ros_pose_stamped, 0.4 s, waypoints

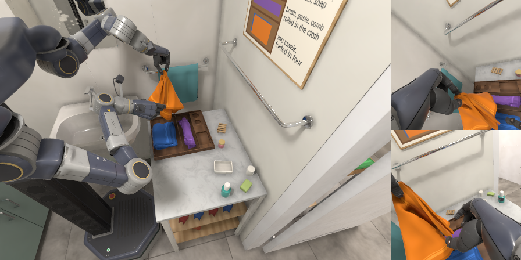R 409 150 299, 47 67 -58, 82 -57 0, 28, tips 15 16 125, 15 77 125, 7 43 75, -10 40 66, -21 39 59. L 461 224 422, 6 4 -100, -85 -53 -7, 0, tips 13 -35 125, 18 -53 126, 7 -45 63, -10 -43 56, -22 -42 51. Base. Camera 429 -530 850, 15 66 -74, 97 -23 -1
right_pose: {position: {x: 0.4086, y: 0.1499, z: 0.2993}, orientation: {x: -0.788, y: -0.411, z: -0.407, w: 0.212}}
right_gripper: {position: 0.0284}
right_thumb: {thumb_x: 0.0149, thumb_y: 0.0165, thumb_z: 0.1247}
right_index: {index_x: 0.0151, index_y: 0.0767, index_z: 0.1252}
right_middle: {middle_x: 0.0066, middle_y: 0.0431, middle_z: 0.0747}
right_ring: {ring_x: -0.0099, ring_y: 0.0401, ring_z: 0.0661}
right_little: {little_x: -0.0213, little_y: 0.0390, little_z: 0.0593}
left_pose: {position: {x: 0.4608, y: 0.2239, z: 0.4216}, orientation: {x: -0.875, y: 0.484, z: -0.016, w: 0.029}}
left_gripper: {position: 0.0000}
left_thumb: {thumb_x: 0.0129, thumb_y: -0.0354, thumb_z: 0.1247}
left_index: {index_x: 0.0178, index_y: -0.0530, index_z: 0.1256}
left_middle: {middle_x: 0.0069, middle_y: -0.0448, middle_z: 0.0626}
left_ring: {ring_x: -0.0099, ring_y: -0.0427, ring_z: 0.0560}
left_little: {little_x: -0.0218, little_y: -0.0418, little_z: 0.0510}
base: {forward: 0.0000, left: 0.0000, turn_left: 0.000}

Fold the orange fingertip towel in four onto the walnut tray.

right_pose: {position: {x: 0.4274, y: 0.1722, z: 0.2791}, orientation: {x: -0.787, y: -0.412, z: -0.407, w: 0.212}}
right_thumb: {thumb_x: 0.0151, thumb_y: 0.0164, thumb_z: 0.1247}
right_index: {index_x: 0.0151, index_y: 0.0774, index_z: 0.1252}
right_middle: {middle_x: 0.0066, middle_y: 0.0432, middle_z: 0.0748}
right_ring: {ring_x: -0.0100, ring_y: 0.0398, ring_z: 0.0663}
right_little: {little_x: -0.0211, little_y: 0.0387, little_z: 0.0587}
left_pose: {position: {x: 0.4609, y: 0.2235, z: 0.4217}, orientation: {x: -0.875, y: 0.484, z: -0.015, w: 0.029}}
left_thumb: {thumb_x: 0.0159, thumb_y: -0.0478, thumb_z: 0.1204}
left_index: {index_x: 0.0190, index_y: -0.0406, index_z: 0.1207}
left_middle: {middle_x: 0.0068, middle_y: -0.0448, middle_z: 0.0626}
left_ring: {ring_x: -0.0100, ring_y: -0.0431, ring_z: 0.0564}
left_little: {little_x: -0.0213, little_y: -0.0413, little_z: 0.0516}
